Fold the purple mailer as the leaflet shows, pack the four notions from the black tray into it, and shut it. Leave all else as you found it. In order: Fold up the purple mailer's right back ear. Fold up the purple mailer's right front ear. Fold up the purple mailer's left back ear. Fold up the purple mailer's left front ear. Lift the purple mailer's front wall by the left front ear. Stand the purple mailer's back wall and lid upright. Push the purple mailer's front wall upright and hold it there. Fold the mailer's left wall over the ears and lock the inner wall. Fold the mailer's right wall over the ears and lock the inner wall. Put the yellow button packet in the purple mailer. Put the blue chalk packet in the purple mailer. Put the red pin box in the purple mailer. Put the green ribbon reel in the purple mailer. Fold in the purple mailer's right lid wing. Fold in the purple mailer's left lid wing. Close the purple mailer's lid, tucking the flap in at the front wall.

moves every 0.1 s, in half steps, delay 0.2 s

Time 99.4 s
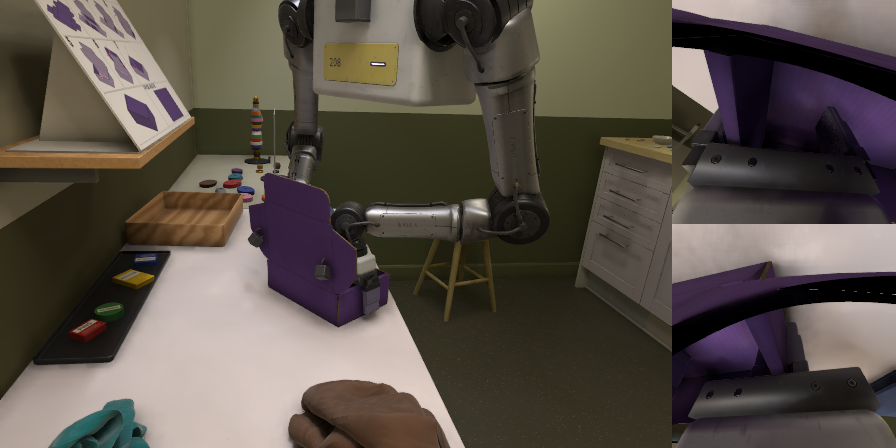C519 R479624511498600502431498572011e480558590 L514625476510599489431515571089e588566466

R498524504
hold
hold
hold
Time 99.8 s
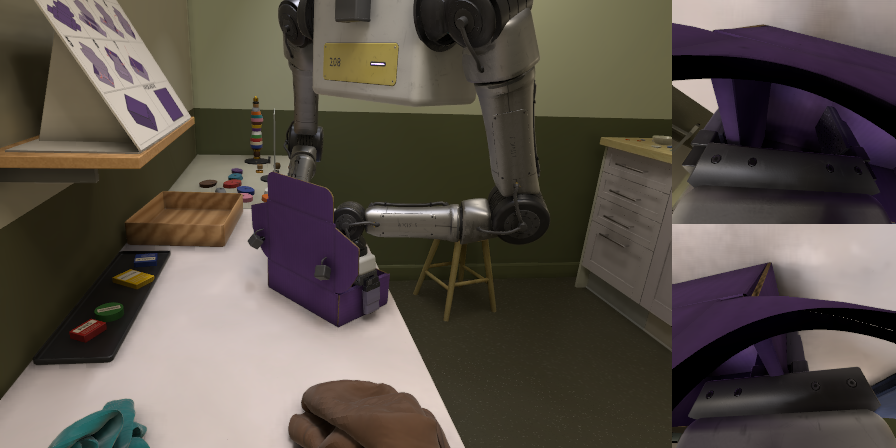C519 R479625511498600501431498572010e480558589 L514625476510599489431515571089e588566466

hold
R498520504503500503497 L501510499
R498518504 L501492499
R498512504503500503500 L499468499
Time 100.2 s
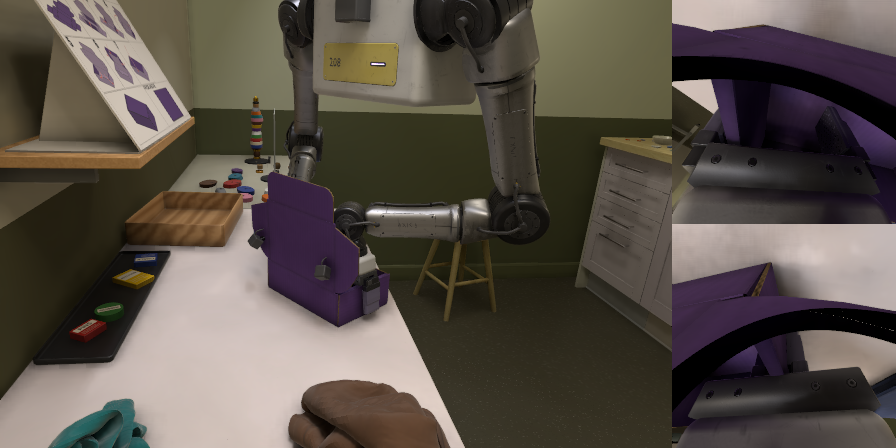C519 R479625511498600502431498572010e480558589 L514625476510599489431515571089e588566466

R497508503504500504500 L497430500
R497504503 L497404503
R497500503 L499416501e498496510
R497496503505502506500 L497442497500500500460e497498500
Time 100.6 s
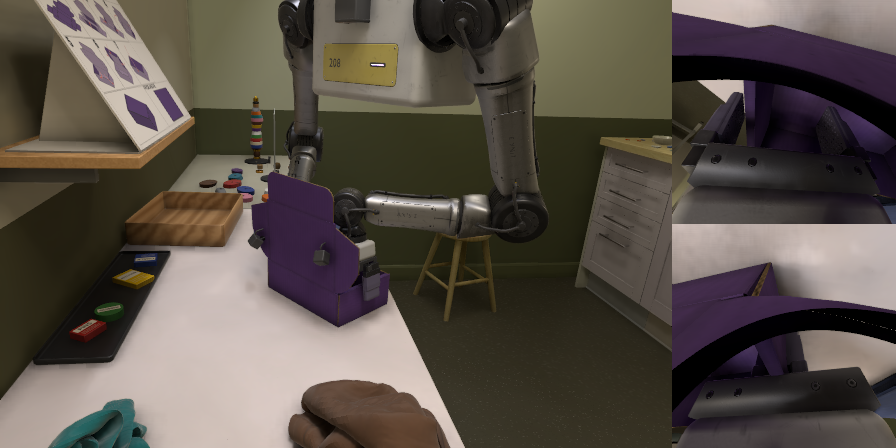C519 R479624511498600501431498572009e480559589 L513612476511599488432517571090e589565468

R496496498 L502470482498504504460
R493500493504506504500 L510490464497508511460
R491502484503512503500 L517498444496512517500
R488504475503516503500 L520498433495514521500
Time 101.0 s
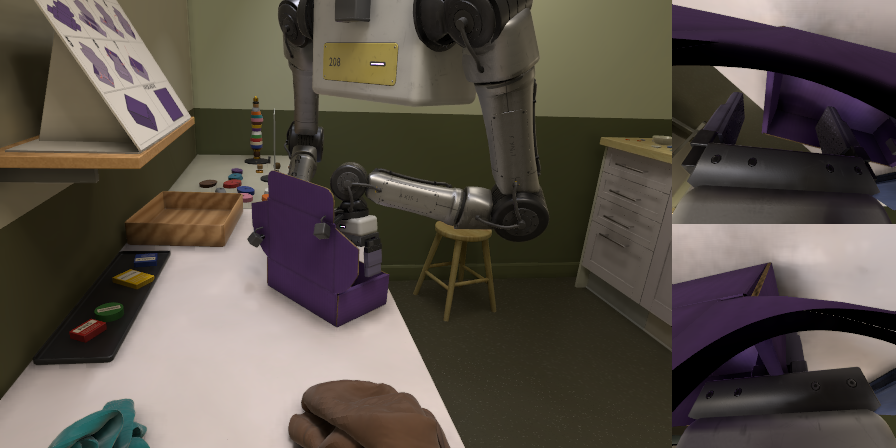C519 R478623510497600503432496573009e481559588 L514603472507599486433515573089e591565465

R484504471503518503500 L520498427495516524460
R482504468503520503500 L520500427495516524465
R482502468503520503500e506520465 L516498429496516522500
R483502469504520504500 L511498425496516520500
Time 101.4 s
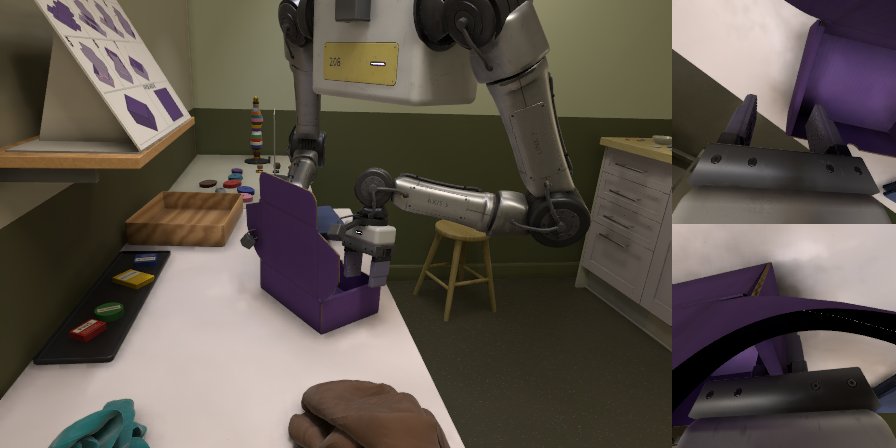C519 R476624505498600503440497580009e483561585 L518603459491598483439508579057e600562454

R483502469504518504500 L499498425496518517500
R484504468503520503500 L489498426498518515500e514476411
R484504468503520503500 L476500430498518513500e498484418
R484504468504518504500 L466500433498518507500e483494428
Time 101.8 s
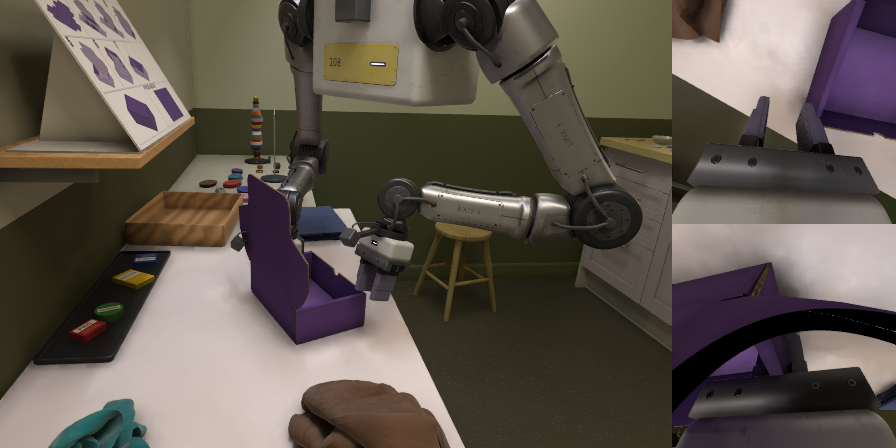C519 R472624497498600503453497588009e485566576 L518602441474595483450502587036e610555431

R484502468504518504500 L458500439500518503500e470502438
R484504468504518504500 L453500443499516501500e462504443
R484504468504518504500 L450500445500516500500e459506446
R484504468504520504500 L450500445500516500500
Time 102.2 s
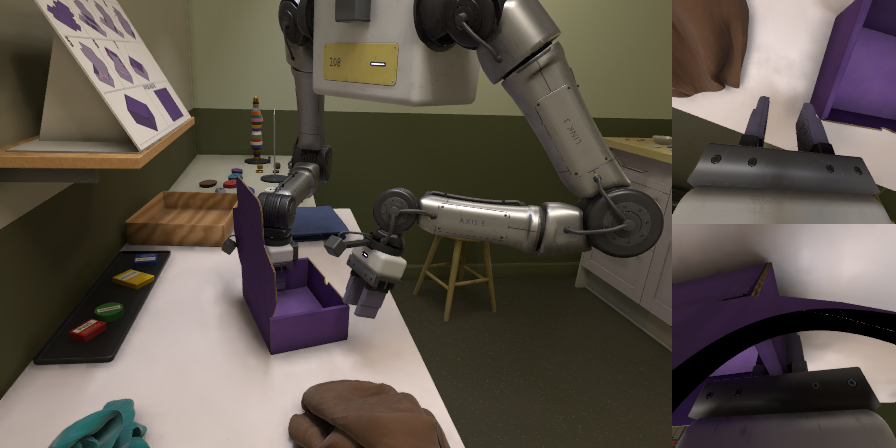C519 R469624490499600503465497594009e486569568 L510602428469594486462501592036e604554417

R486502467504520504500 L449500447500516500500
R487502468504518504500 L449500447500518500500
R487504468504518504500 L447500445500518500500
R486504467504518504500 L449500447500516500500
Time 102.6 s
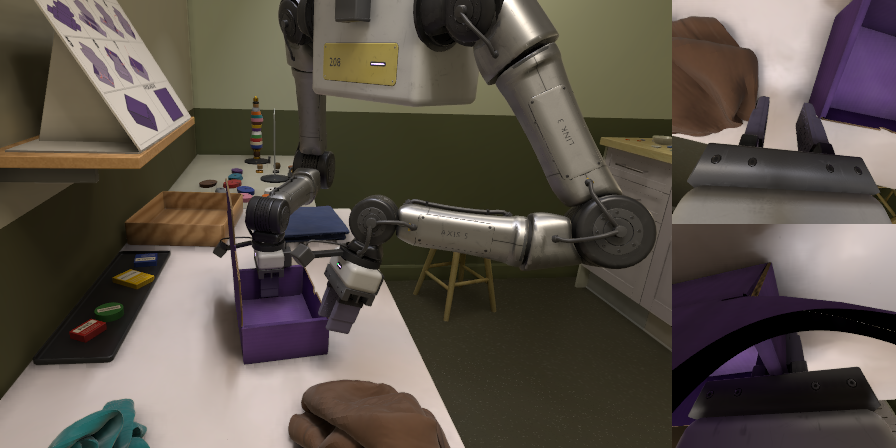C519 R467624483499600503477497597009e488571560 L499602416467594490474501596036e594555406

R487504468504516504500 L447500448500516500500
R490502474504514504500 L449500449500516500500
R491502481504512504500 L455500457500514500500
R495504488504508504500 L466500469500512500500
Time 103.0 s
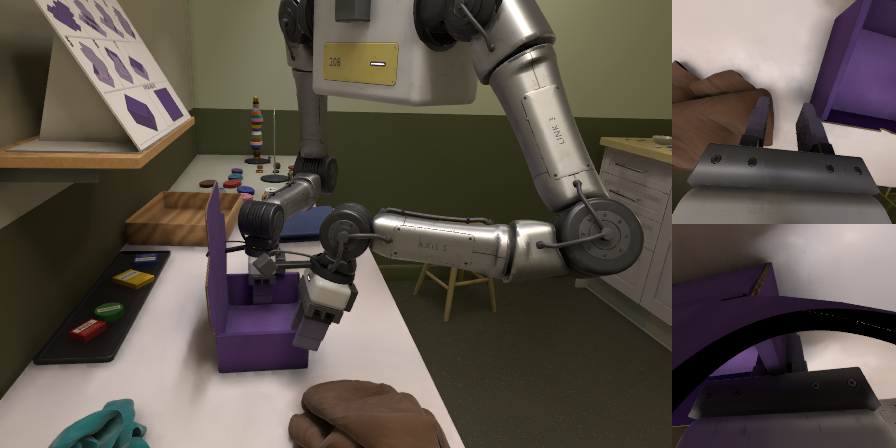C519 R464624476499600502488498599009e489572553 L488602405467594494486501599036e584555398

R497508497506504503500 L482500484
R499512501
R498512504
hold
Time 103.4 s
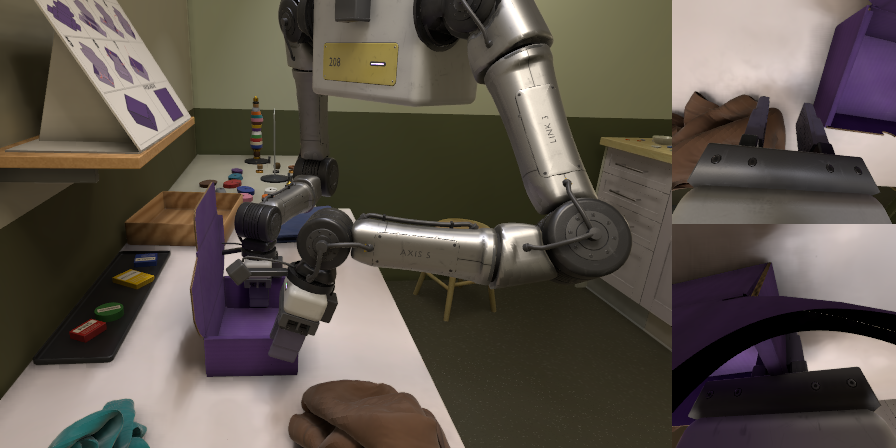C519 R464624474499600502491498600009e490573550 L483602400466594496491501600036e580555395

hold
R500500500500500500500
L500500500
hold
hold
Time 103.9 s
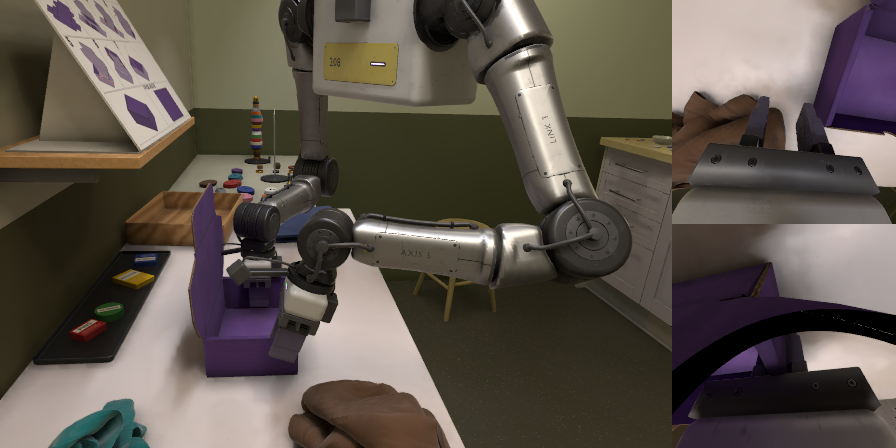C519 R464624474500600501491499600009e490573551 L483602401466594496491501600036e580555395

R500500500501500501513
hold
hold
hold
hold
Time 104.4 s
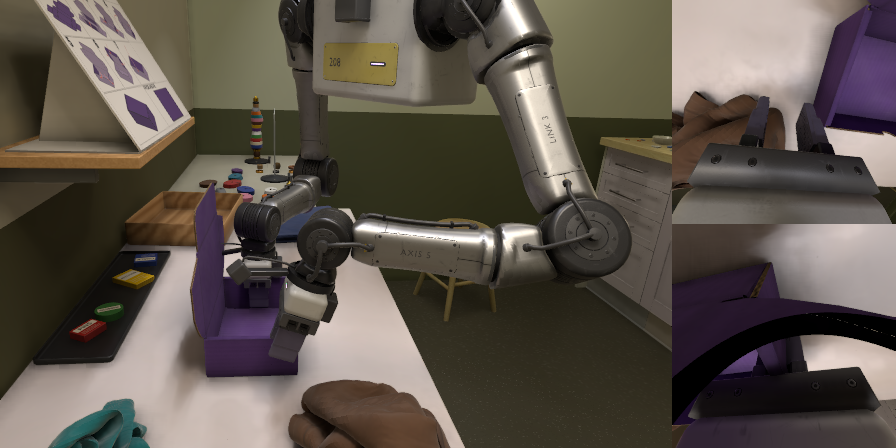C519 R464624474500600501491499600012e490573551 L483602400466594496491501600036e580555395

hold
R500496500503502500500
R500482503507502505500
R501456501
